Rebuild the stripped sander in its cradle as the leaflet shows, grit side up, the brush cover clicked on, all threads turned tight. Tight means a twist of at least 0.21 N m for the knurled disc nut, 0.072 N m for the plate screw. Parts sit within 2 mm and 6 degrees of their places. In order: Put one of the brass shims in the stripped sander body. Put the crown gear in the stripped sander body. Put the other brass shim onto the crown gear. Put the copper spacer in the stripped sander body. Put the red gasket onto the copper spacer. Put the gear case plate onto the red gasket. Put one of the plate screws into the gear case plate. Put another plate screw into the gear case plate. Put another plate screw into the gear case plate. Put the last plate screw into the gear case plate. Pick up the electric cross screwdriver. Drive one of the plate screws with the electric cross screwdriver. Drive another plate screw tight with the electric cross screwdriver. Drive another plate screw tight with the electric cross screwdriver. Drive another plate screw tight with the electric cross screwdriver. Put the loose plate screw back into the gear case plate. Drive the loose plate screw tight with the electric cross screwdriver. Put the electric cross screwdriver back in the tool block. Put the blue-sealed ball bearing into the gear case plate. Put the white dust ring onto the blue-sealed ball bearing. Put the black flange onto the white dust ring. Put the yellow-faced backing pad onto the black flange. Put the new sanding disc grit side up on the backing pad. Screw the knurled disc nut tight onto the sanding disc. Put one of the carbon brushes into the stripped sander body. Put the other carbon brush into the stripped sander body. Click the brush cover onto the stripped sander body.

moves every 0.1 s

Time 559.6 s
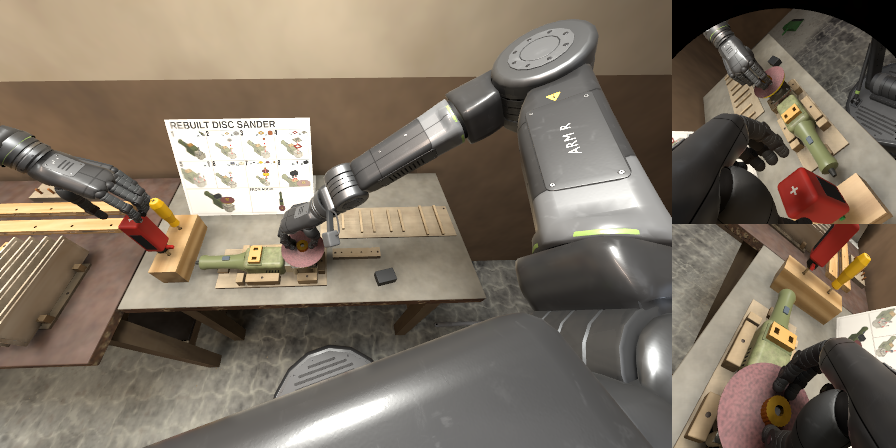C554 R480627325500600500400500506031t515523624i523570625m506570625r490540566l479539559e567532328 L388596324500600500400500505063t515492624i521415625m504414625r488414622l472412609e377565256 E483553

R500499501501487500500e488487499
R500499501501486500500e511517502
R502499499500482500500e525543504
R503499498499478500500e526548503
R502499498499477500500e518547501
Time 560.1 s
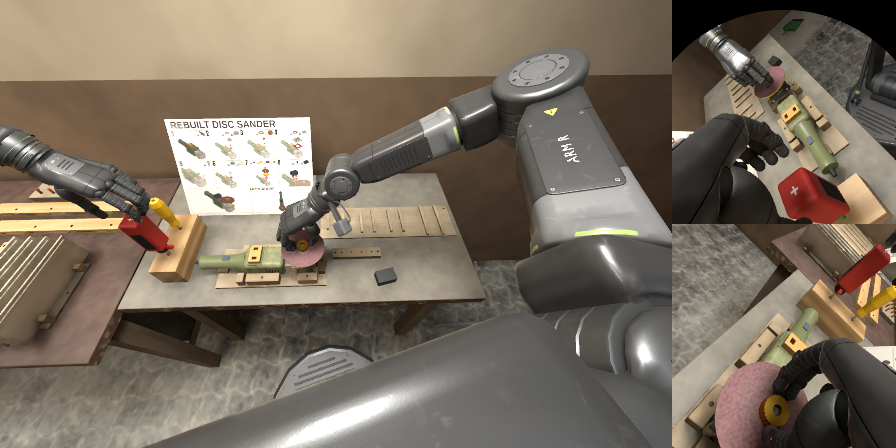C554 R480626325500600500401500483032t515523624i523570625m506570625r490540566l479539559e570539329 L388595324500600500400500505063t515492624i521415625m504414625r488414622l472412609e377565256 E483553

R501499498500476500500e510543500
R500499498500472501500e503544499
R501499499500460501500
R501499499500450500500
R500499499500443500500
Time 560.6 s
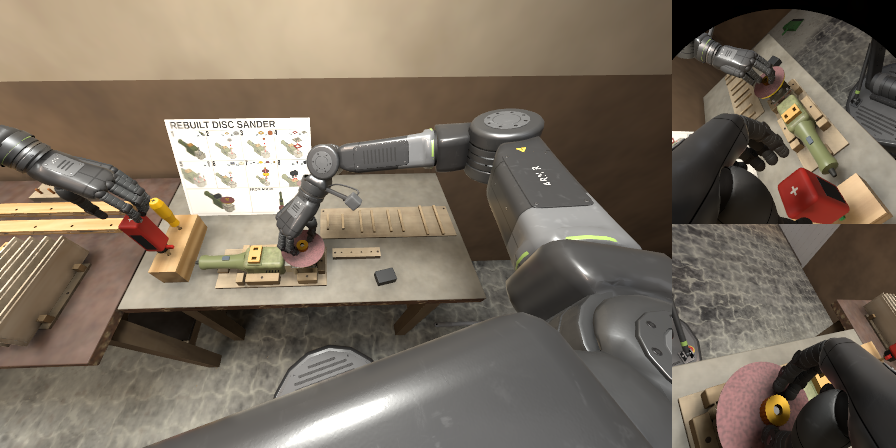C554 R480626325500600500432500427032t515523624i523570625m506570625r490540566l479539559e569558329 L388596324500600500400500505063t515492624i521415625m504414625r488414622l472412609e377565256 E483553

R500499499500441500500
R500499499500442500500e446505502
R500499499501450500500
R501499499501469500500
hold
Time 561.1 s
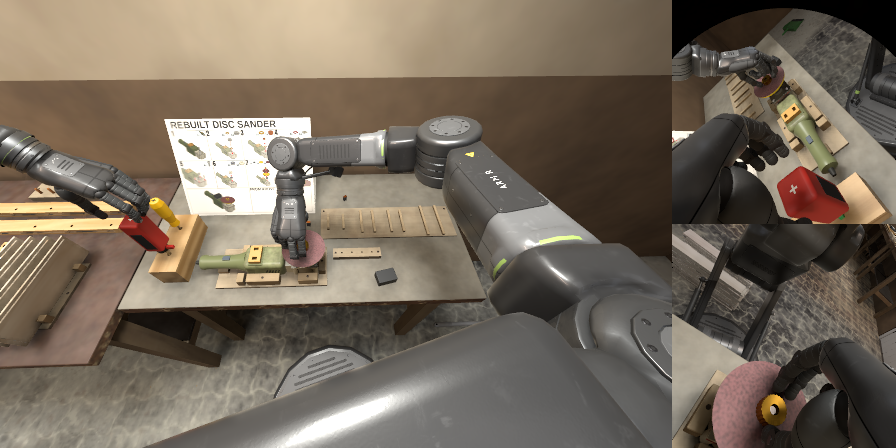C554 R480626324499600499500499400032t515523624i523570625m506570625r490540566l479539559e549561330 L388596324500600500400500505063t515492624i521415625m504414625r488414622l472412609e378565256 E483553

hold
hold
hold
hold
R501499499t500504500i500497500m500496500
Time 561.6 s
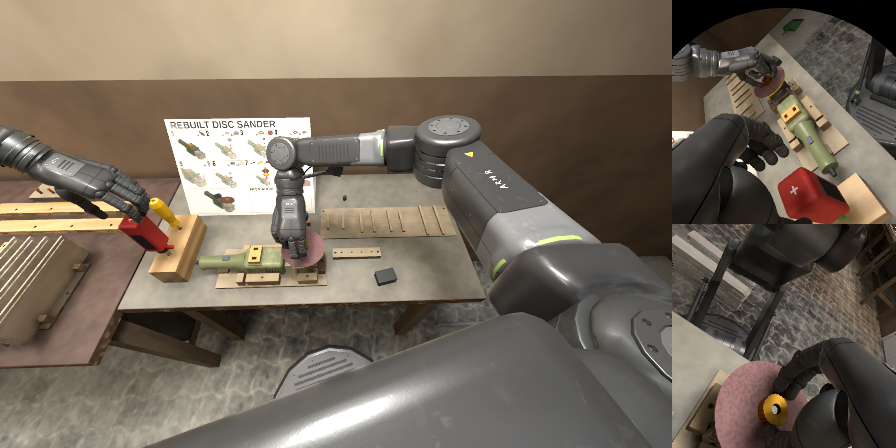C554 R480626325500600500500500400032t515523624i523570625m506570625r490540566l479539559e548561330 L388596324500600500400500505063t515492624i521415625m504414625r488414622l472412609e377565256 E483553

R503499500m500495500
R503499500t500504500i500496500m500495500
R502499500500503500500t500499500i500496500m500495500
R501499499500521500500m500499500e517499501
R501500499500541500500t501504499i500500499m500499499
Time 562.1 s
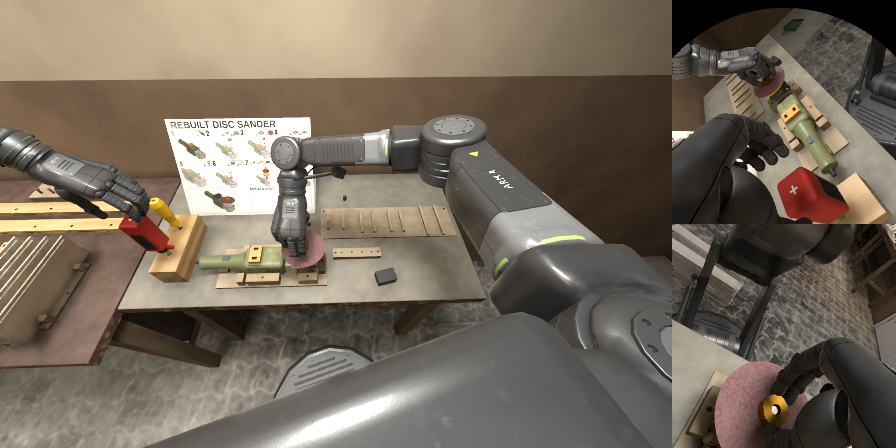C554 R480626325500600500485500401025t515524624i523565625m506564625r490540566l479539559e550561330 L388596324500600500400500505063t515492624i521415625m504414625r488414622l472412609e378565256 E483553

R502500500500554500500t501512498i500497499m500496498r500501498l500501498e550497499
R502499500500558500500t502518495i499494498m499493497r500500497l501500497
R502499499500558500500t503519495i499492498m499491497r500500497l501501497
R502499498500556501500i499491498r500500497l501501497e540484494
R501498498500548501500m500491496r500500497e527474496
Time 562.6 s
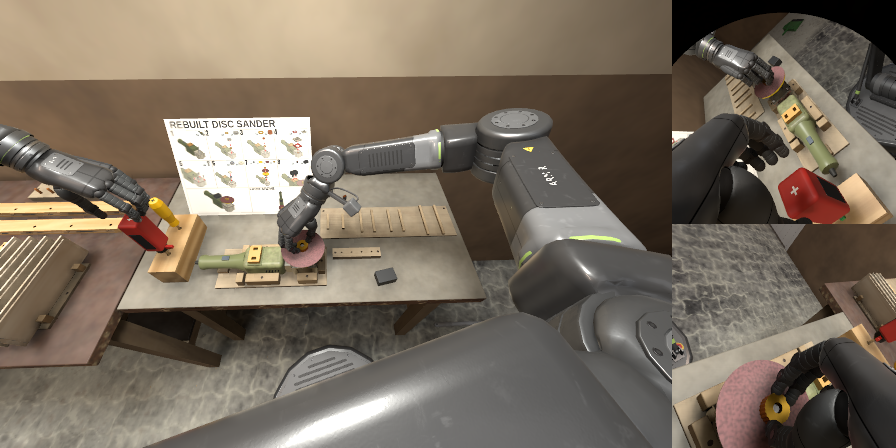C554 R480626325501600500413501451020t514528624i524565625m506563625r490540562l479540555e571557329 L388595323500600500400500505063t515492624i521415625m504414625r488414622l472412609e377565256 E483553

R501498498500539501500r500500497l500500498e515471498
R501499499500532501500r500500497l500500498e504471500
R501499499500530501500
R501499498500529500500t504518495m500492497r500501498l500501498
R501499497500528500500
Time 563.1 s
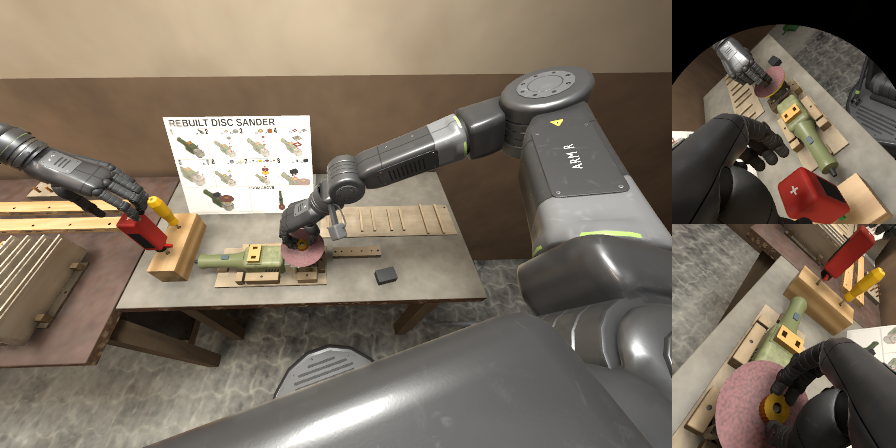C554 R480625325500600500400500496020t514528624i524564625m506563625r490540558l479540553e575544328 L388594323500600500400500505063t515492624i521415625m504414625r488414622l472412609e377564256 E483553

R501499498500528500500
R501499498500529500500r499501498l500501499
R500500499500537500500
R500499499500547500500e492531501
R500499499500555500500r500502499
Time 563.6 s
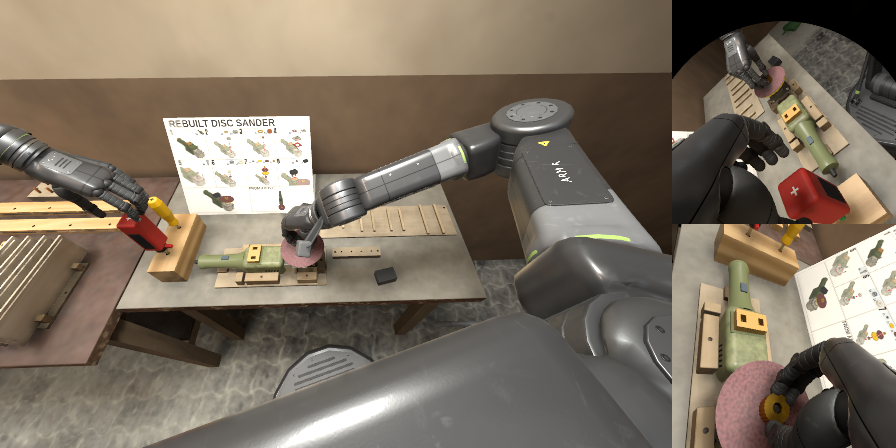C554 R480626325500600499418501557020t514528624i524565625m506563625r490542556l478542551e576554328 L388595323500600500400500505063t515492624i521415625m504414625r488414622l472412609e377565256 E483553

R500499499501558500500
R499499499501558500500e454528504
R499499499501559500500
R499499499500559500500e445522499
R499499498500558499500t506518494e444509499
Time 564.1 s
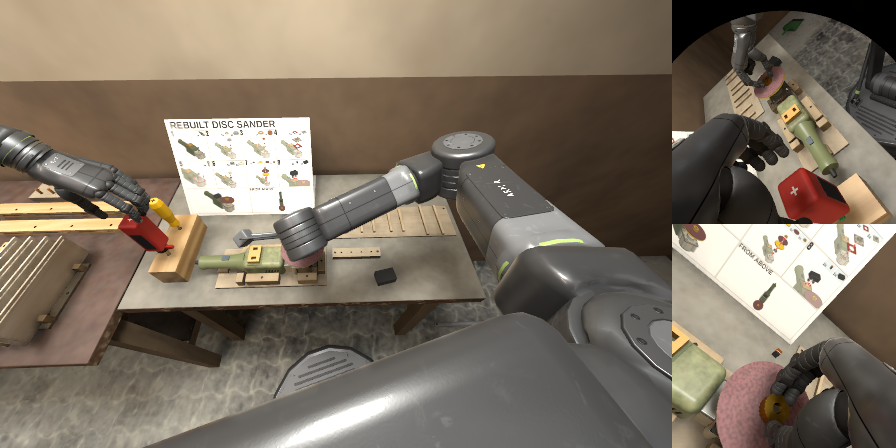C554 R480627325499600499499501600020t513528624i524564625m506563625r490543556l478542551e557567329 L388596324500600500400500505063t515492624i521415625m504414625r488414622l472412609e377565256 E483553

R500498499500541499500e458496500
R500498499
R501498499500506499500
hold
hold
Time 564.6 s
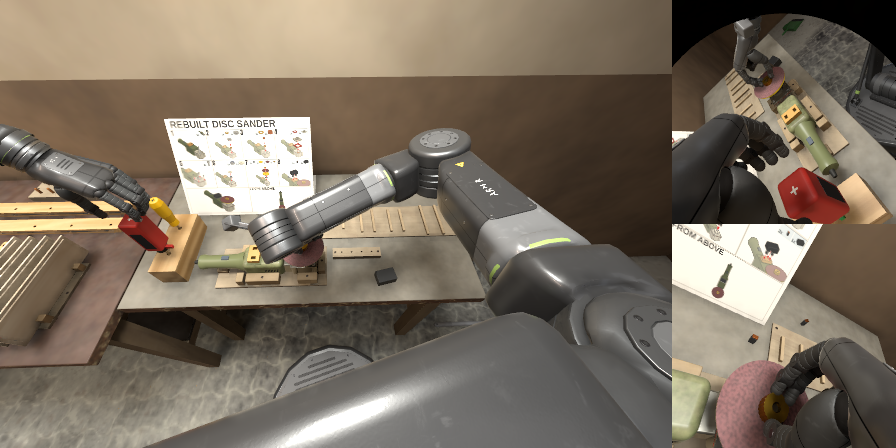C554 R480626325499600500526500597020t516528624i524565625m506563625r490543556l478542551e546566329 L388595324500600500400500505063t515492624i521415625m504414625r488414622l472412609e377565256 E483553

R500498500t502511497i499494498m500495498
Rt500502500i500499500m500499500
Rt500499500i500501500m500501500
Rt500499500i500502500m500502500
Rt500499500i500502500m500502500
Rt500498500i500503500m500503500
